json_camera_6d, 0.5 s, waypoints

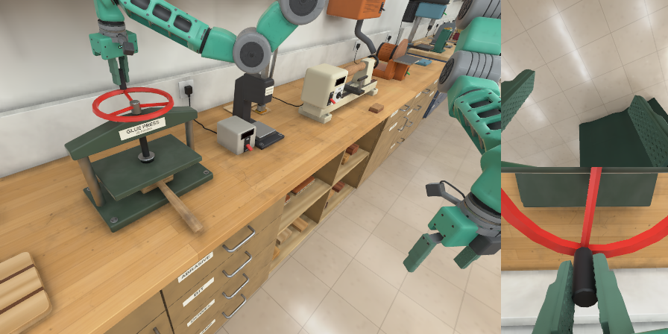R -389 -252 762, -17 74 65, -49 51 -71, 19. L 370 189 500, -7 79 61, 99 -1 13, 104. Base. Camera 1499, 7 -79 -61
{"right": {"position": [-0.389, -0.252, 0.762], "rotation": [0.853, 0.442, -0.279, -0.494, 0.505, -0.708], "gripper": 0.019}, "left": {"position": [0.370, 0.189, 0.500], "rotation": [-0.105, -0.617, 0.780, 0.992, -0.008, 0.128], "gripper": 0.104}, "base": [0.000, 0.000, 0.000]}

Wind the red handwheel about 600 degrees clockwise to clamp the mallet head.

{"right": {"position": [-0.387, -0.252, 0.764], "rotation": [0.856, 0.438, -0.274, -0.487, 0.508, -0.710], "gripper": 0.036}, "left": {"position": [0.371, 0.189, 0.501], "rotation": [-0.105, -0.617, 0.780, 0.992, -0.008, 0.127], "gripper": 0.104}, "base": [0.000, 0.000, 0.000]}
